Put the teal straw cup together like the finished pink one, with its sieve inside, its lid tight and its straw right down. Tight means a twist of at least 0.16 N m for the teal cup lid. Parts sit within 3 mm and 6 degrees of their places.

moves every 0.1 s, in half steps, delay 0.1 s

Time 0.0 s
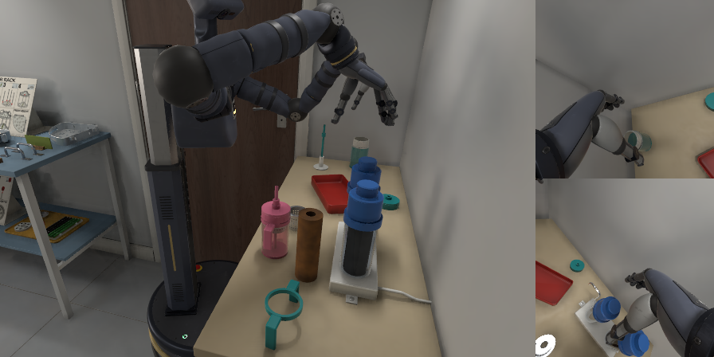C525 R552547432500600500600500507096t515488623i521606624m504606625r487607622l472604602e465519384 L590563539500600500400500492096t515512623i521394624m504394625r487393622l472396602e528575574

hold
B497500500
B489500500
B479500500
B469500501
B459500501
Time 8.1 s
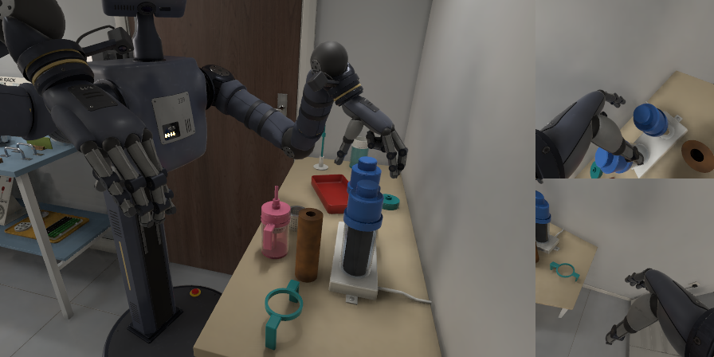C525 R457547337500600500586500448096t515488623i521606624m504606625r487607622l472604602e358519348 L550563403501600499413501549095t515509624i524399625m506398625r490460567l479461561e521574469

L525504581499460502500t500494500i500505500m500505500e576424616
L527510600501454503500t500497500i500503500e563422622
L530512606501452503500t500490501i500505500m500503500r500500498l501500498e545426617
L530512606499456502500t500499500i500501500m500501500r501500500l501500500e527442611
L530514606499460502500r500500501e514454606
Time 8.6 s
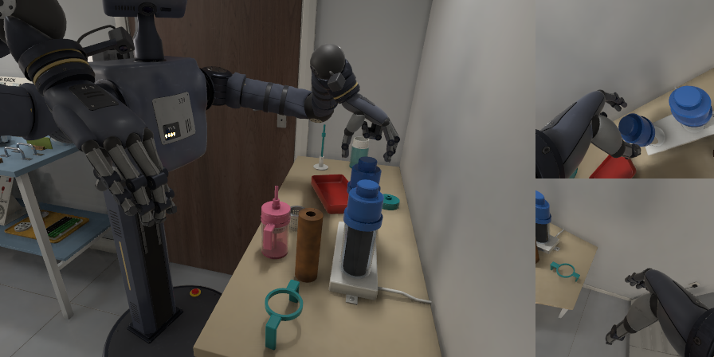C525 R457547338500600500586500448096t515488623i521606624m504606625r487607622l472604602e358519348 L556565427501600499401501512075t515497625i524407626m506407625r490460565l479461559e538555499

L530516606502464501500r500500501e505464598
L530516606502466501500e498478591
L531516604502468501500e492480589
L530516603502470501500e486470590
Re500502500 L530514603502474501500e480462593
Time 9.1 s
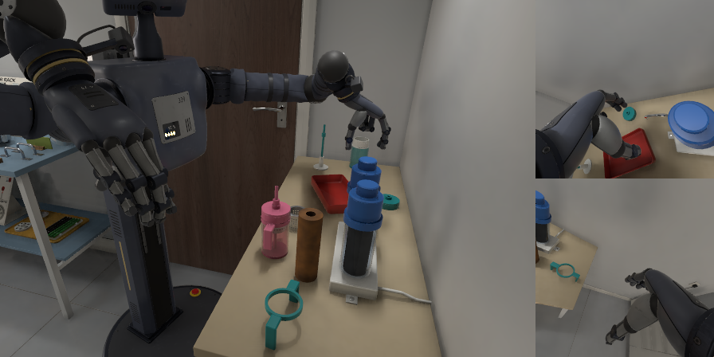C525 R457547338500600500586500448096t515488623i521606624m504606625r487607622l472604602e358519348 L565570456501600500402500479078t515499624i524407626m506407625r490460566l479461560e539547526

L530516603500476500500e472470591
L529516605500476500500e469490584
L529518605502476501500e467502576
L530518603502478501500
L530518603500480500500
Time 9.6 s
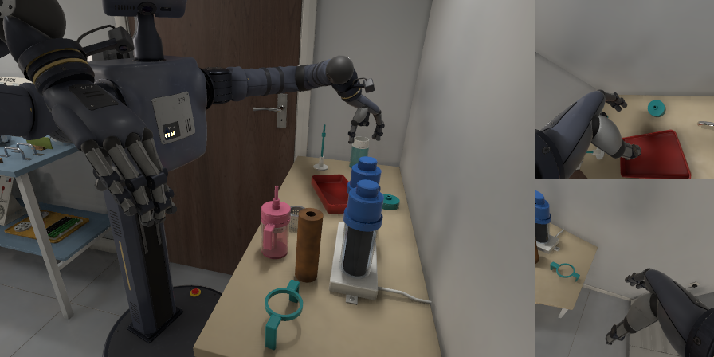C525 R457547338500600500586500448096t515488623i521606624m504606625r487607622l472604602e358519348 L573575488500600500411500455078t515499624i524407626m506407625r490460566l479461560e529542553

L530518603500482500500
L530518603500482500500
L530518603500484500500
L530518603500484500500
L530518603501484498500
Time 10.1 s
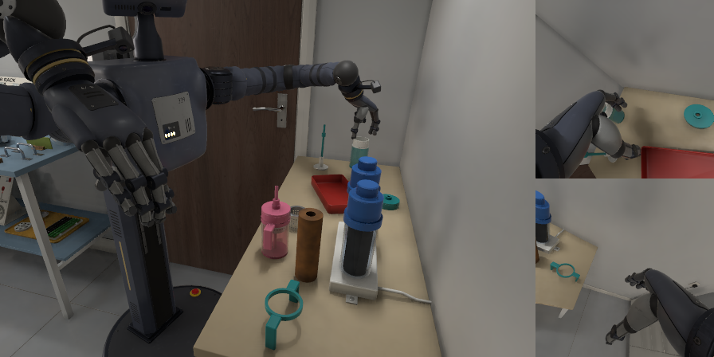C525 R457547338500600500586500448096t515488623i521606624m504606625r487607622l472604602e358519348 L581580517500600499419499441078t515499624i524407626m506407625r490460566l479461560e517543569

L530520603501486498500
L530520603500486500500
L530520603500486500500
L527520600501488498500
L526522594501490498500
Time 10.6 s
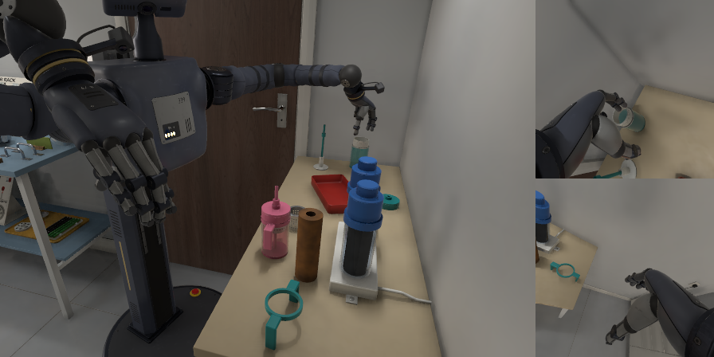C525 R457547338500600500586500448096t515488623i521606624m504606625r487607622l472604602e358519348 L588585543500600499427499431078t515499624i524407626m506407625r490460566l479461560e508543577

L523520580500492500500
L516516557500494500500
L509508534501496498500
hold
L499500502
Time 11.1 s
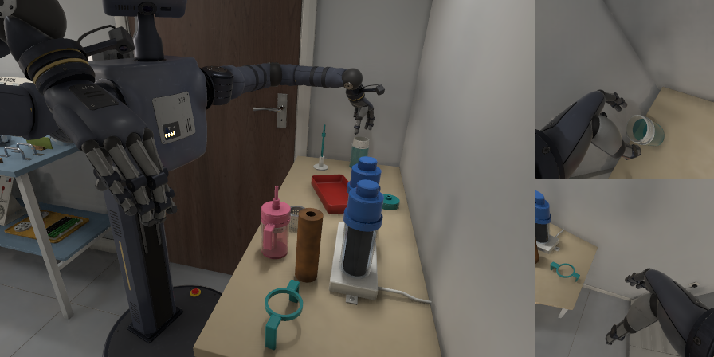C525 R457547338500600500586500448096t515488623i521606624m504606625r487607622l472604602e358519348 L593589559500600500431500427078t515499624i524407626m506407625r490460566l479461560e504542580

hold
L500500500
L501510498
L502530497
L502546497
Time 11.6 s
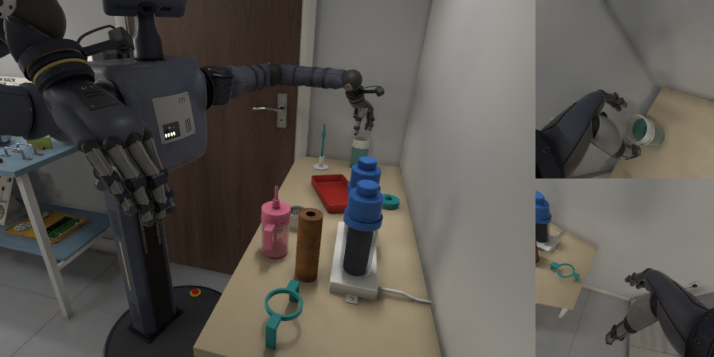C525 R457547338500600500586500448096t515488623i521606624m504606625r487607622l472604602e358519348 L593591559500600500431500427078t515499624i524407626m506407625r490460566l479461560e504542580

L501544498
L500536500t500495500i500504500m500505500
L498528499
L498520499t500495500i500504500m500505500
L500510500t500495500i500504500m500505500
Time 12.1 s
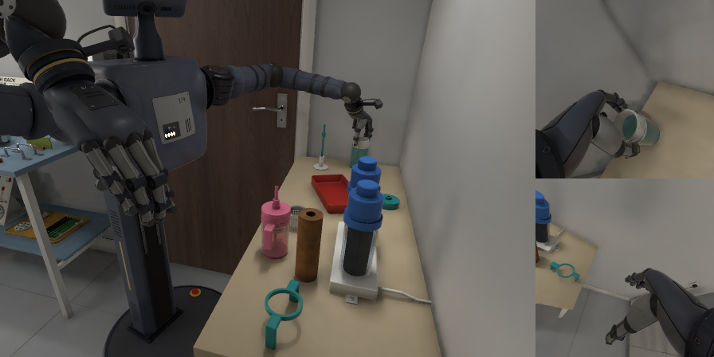C525 R457547338500600500586500448096t515488623i521606624m504606625r487607622l472604602e358519348 L593601559500600500431500427070t515495624i524410626m506411625r490460566l479461560e504543579

Lt500495500i500504500m500505500
Lt500495500i500504500m501505500
Lt500495500i500504500m501505500
Lt500496500i500505500m500505500
Lt500501500i500505500m500505500
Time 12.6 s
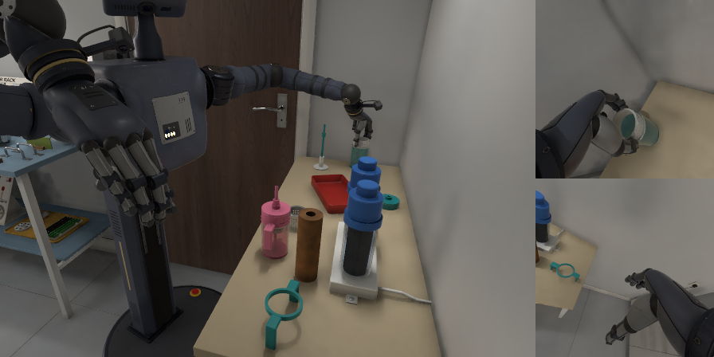C525 R457547338500600500586500448096t515488623i521606624m504606625r487607622l472604602e358519348 L593602559500600500431500427057t515489624i524416626m507418625r490460566l479461560e505543579

Li500505500m499500500
Lt500498500i500501500m500501500
L498492496t500490500i500501500m500502500r500500499l500500499
L495474490500502500500t501484499i499504500m500506499r500500497l500500497
L485462474500506500500t501484498i499506499m500507498
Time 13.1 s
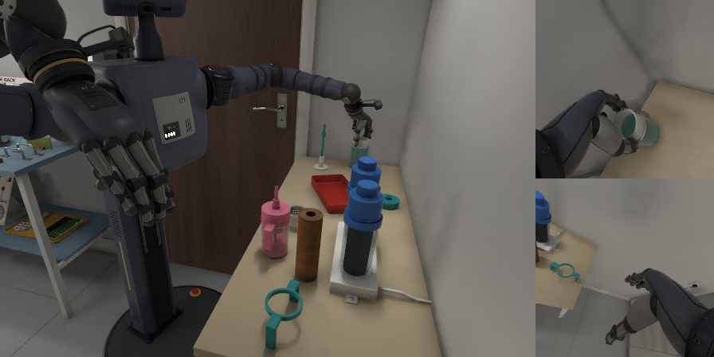C525 R457547338500600500586500448096t515488623i521606624m504606625r487607622l472604602e358519348 L593601558500600500431500428055t515489625i524419626m506419626r490460566l479461559e505543579

L469464448502510501500t501485498i499508499m500509498r500500497l501500497
L458468427500516500500i500509499r500500497l501499498
L451472415500520500500r500500497l501499498
L449472412499520502500r500500497l500500498
L447472411499520502500
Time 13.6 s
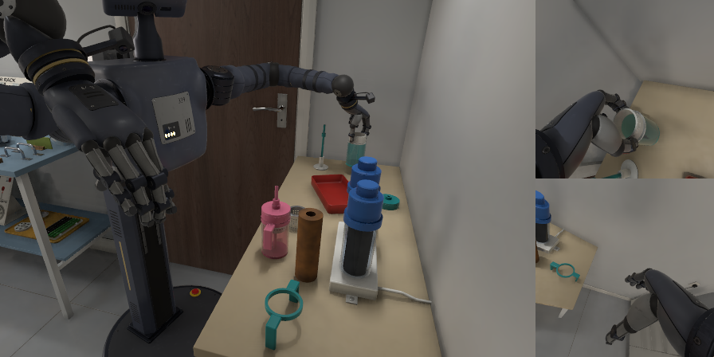C525 R457547338500600500586500448096t515488623i521606624m504606625r487607622l472604602e358519348 L583592541501600500422501437053t515488624i524419625m506420625r490460561l479460555e503542580

L447472411499520502500r500499497l500500498
L448472409499520502500
L450470410500522500500
Re500502500 L450472410500522500500i499507499r499499498l500499498e533500473
L449472412499522502500
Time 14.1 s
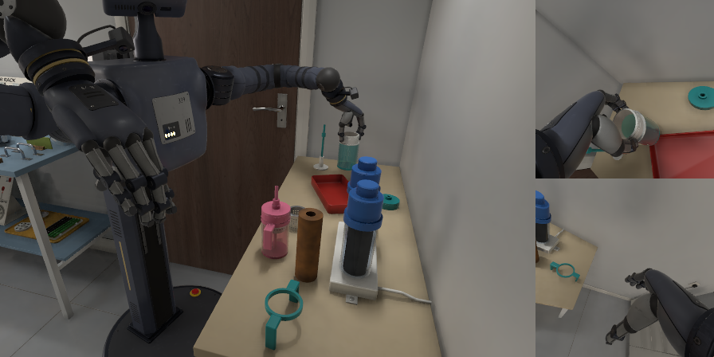C525 R457547338500600500586500448096t515488623i521606624m504606625r487607622l472604602e358519348 L569584516501600500411501454053t515488624i524419625m506420625r491459558l479460553e508543577

L449468412499522502500
L447472411501522503500r500498499l500499499
L448472409502522501500
L450470410500524500500
Re500500500 L449470412499524502500e548488434
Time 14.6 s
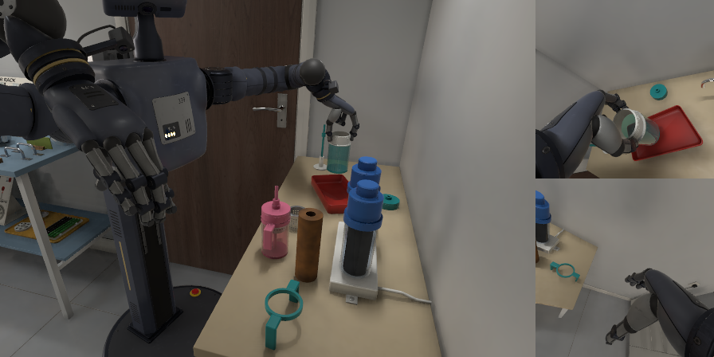C525 R457547338500600500586500448096t515488623i521606624m504606625r487607622l472604602e358519348 L554575488500600500403500476053t515488624i524419625m506420625r490457556l478458551e523543562

L449470412499524502500e545478427
L449468412500524500500e541460427
L447470411500524500500e533442424
L447470411499524502500e523428425
L449468412499524502500e515424427
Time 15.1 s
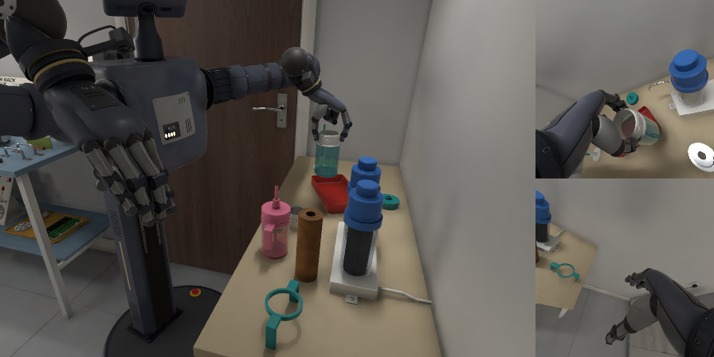C525 R457547338500600500586500448096t515488623i521606624m504606625r487607622l472604602e358519348 L539567464500600500400500499053t515488624i524419625m506420625r490457556l478458551e534530541

L451466413500526500500e508428423
L449468412500526500500e508446420
L449468412497526501500e504462418
L449468412497526501500e501470418
L448468413500528500500e497474418
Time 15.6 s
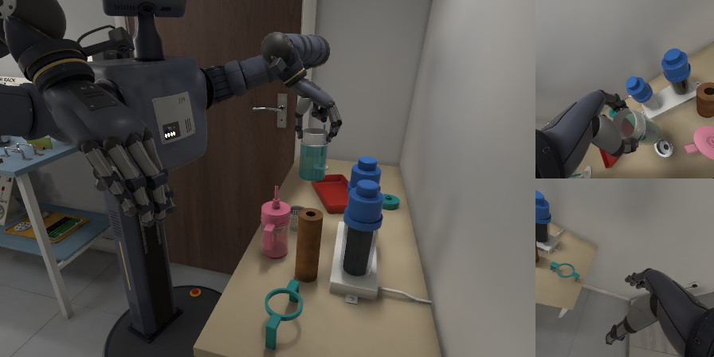C525 R457547338500600500586500448096t515488623i521606624m504606625r487607622l472604602e358519348 L527559441500600500402500521053t515488624i524419625m506420625r490457556l478458551e535517523

L448468413500528500500e491476419
L449470412499528502500e488478422
L449476412499528502500
L450488414498528499500
L452510418498528499500
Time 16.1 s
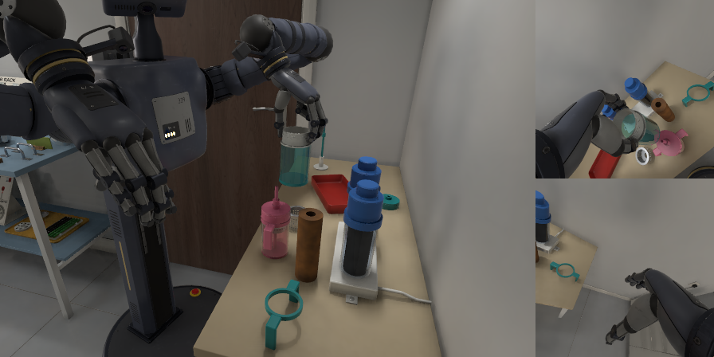C525 R457547338500600500586500448096t515488623i521606624m504606625r487607622l472604602e358519348 L512552415500600501412500548053t515488624i524419625m506420625r490457556l478458551e532511495

L457538426497526501500
L461560431497522501500
L465574438500522500500
L470584446500520500500
L474592455497516501500
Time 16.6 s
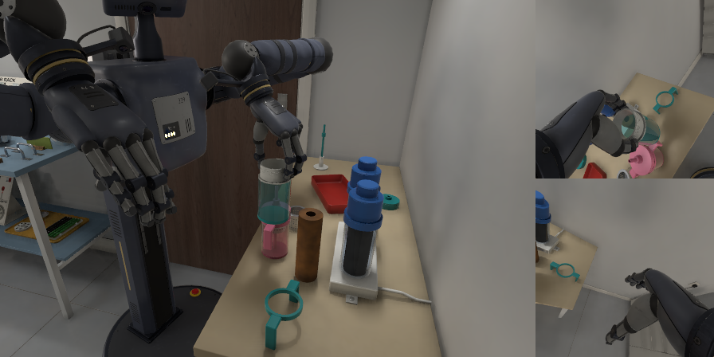C525 R457547338500600500586500448096t515488623i521606624m504606625r487607622l472604602e358519348 L502566397500600501424499565053t515488624i524419625m506420625r490457556l478458551e530517481

L477596462497514501500
L480598464498512499500
L482594468498512499500
L485580474499510502500
L489564484499506502500
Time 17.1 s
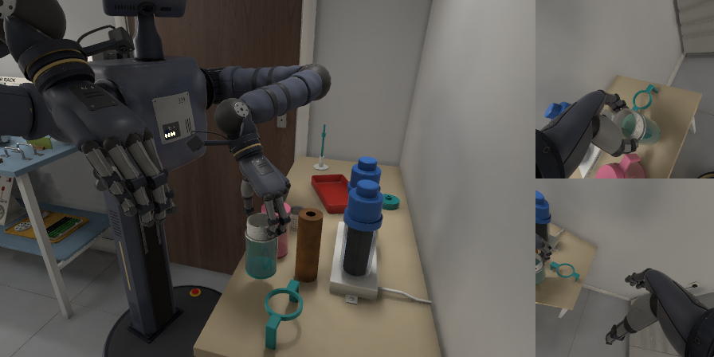C525 R457547338500600500586500448096t515488623i521606624m504606625r487607622l472604602e358519348 L496592386500600500433500574053t515488624i524419625m506420625r490457556l478458551e528533470

L495546492e496524491
L498530499498502499500e498508496
L500514500e500502500
Le500502500
hold
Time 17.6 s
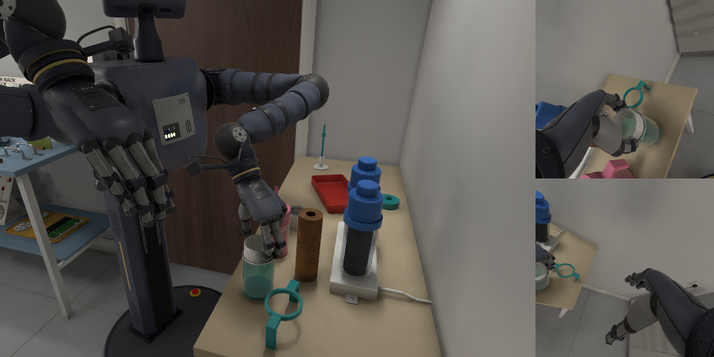C525 R457547338500600500586500448096t515488623i521606624m504606625r487607622l472604602e358519348 L495601384500600500435500576053t515488624i524419625m506420625r490457556l478458551e527539468

hold
hold
L499502502
L499506502
L500506500
L500504500
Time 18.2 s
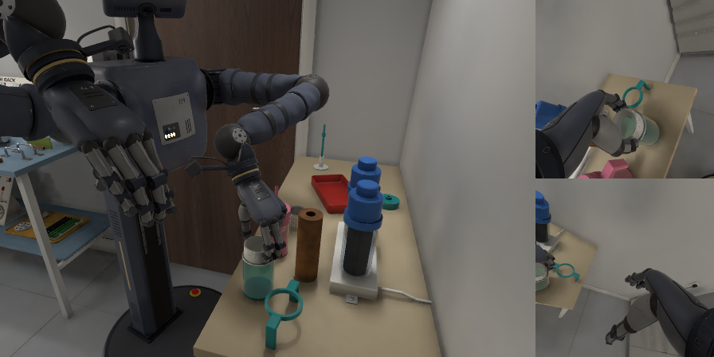C525 R457547338500600500586500448096t515488623i521606624m504606625r487607622l472604602e358519348 L495602385500600500435500576053t515488624i524419625m506420625r490457556l478458551e527540467

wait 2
Lt501487499i499506500m500507499
L500500500t500495500i500503500m500503500
L500498500t500501500i500499500m500499500
Lt500502500i500498500m500498500
Lt500503500i500497500m500497500
Lt500504500i500496500m500496500
Lt500509500i500490500m500490500r500502504l500501503
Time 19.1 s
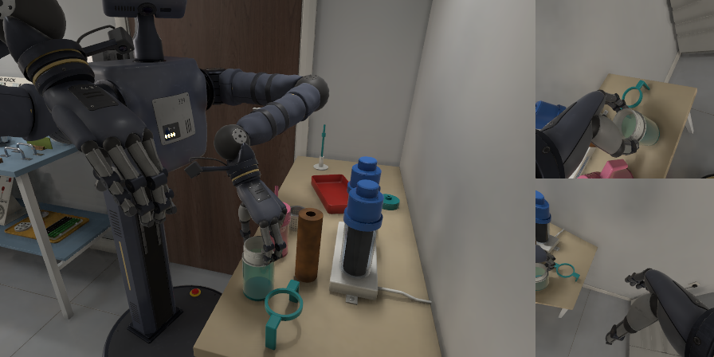C525 R457547338500600500586500448096t515488623i521606624m504606625r487607622l472604602e358519348 L495602384500600500435500576061t516492624i524416625m506416626r490457556l478458551e527540467

Lm500490500
Lr500502507l501502506
Ll500501503
L502496501t499504500i500496500m500496500l500500503
L503478499t499506500i500494500m500495500r500500502l500500502
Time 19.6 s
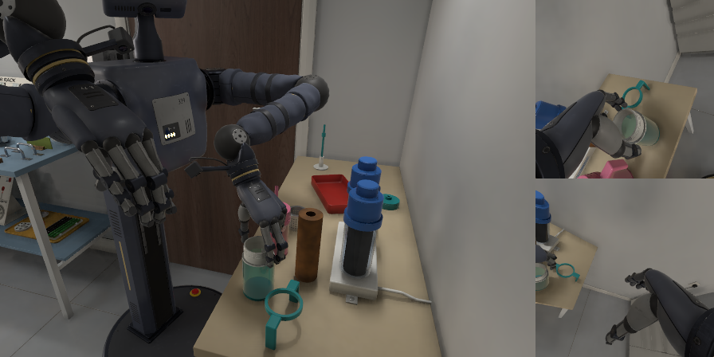C525 R457547338500600500586500448096t515488623i521606624m504606625r487607622l472604602e358519348 L495602384500600500435500576079t515500624i524406625m506406626r490459563l478460556e527539468

L503460495500498500500r500500502
L508454484500494500500t500502500r500500502
L516460470500488500500r500500502l501500501
L529476450500480500500e478504467
L537492433500474500500e469528455
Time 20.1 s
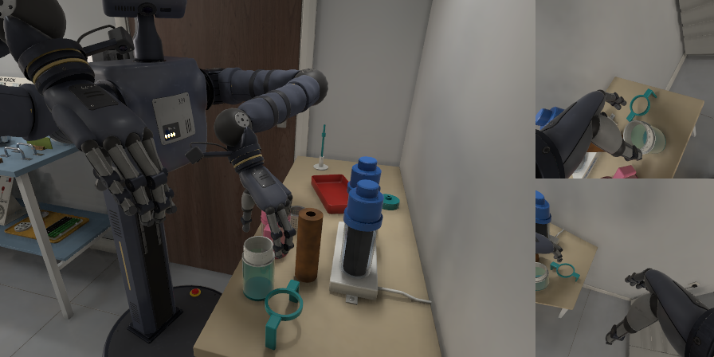C525 R457547338500600500586500448096t515488623i521606624m504606625r487607622l472604602e358519348 L498592379500600500430500571088t515505624i524401625m506402626r490460566l479460558e526535466

L539506434500474500500l500501501e464528452
L534516441500476500500
L524534458500482500500e469540467
L515550476498488499500e479548477
L508546486498494499500e487538490
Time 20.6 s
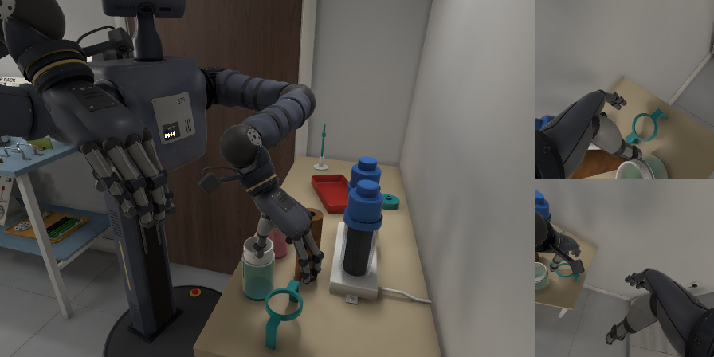C525 R457547338500600500586500448096t515488623i521606624m504606625r487607622l472604602e358519348 L506597365499600501417499555088t515505624i524401625m506402626r490460566l479461559e517543454

L507530493498496499500
L502516497
hold
hold
hold
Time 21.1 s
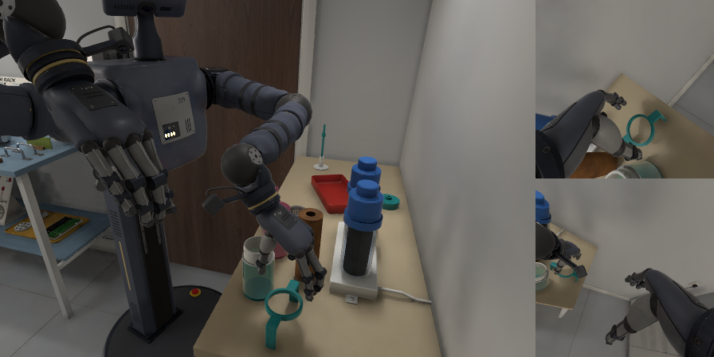C525 R457547338500600500586500448096t515488623i521606624m504606625r487607622l472604602e358519348 L508603363500600500415500553088t515505624i524401625m506402626r490460566l479461559e515549452

hold
hold
L500526500e495530497
L498550499e493548500
L497552501
L500542500t500496500i500504500m500504500
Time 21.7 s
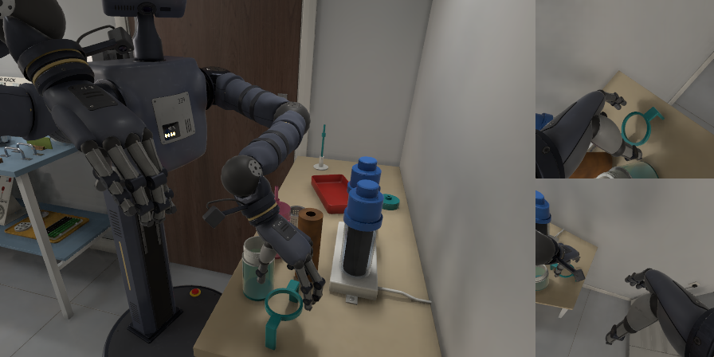C525 R457547338500600500586500448096t515488623i521606624m504606625r487607622l472604602e358519348 L507610363500600500415500553088t515505624i524401625m506402626r490460566l479461559e514554453

L499534502i500505500
L499524502t500496500i500505500m500504500e494526501
L500514500t500496500i500505500m500505500
Lt500496500i500505500
Lt500496500i500505500m500505500
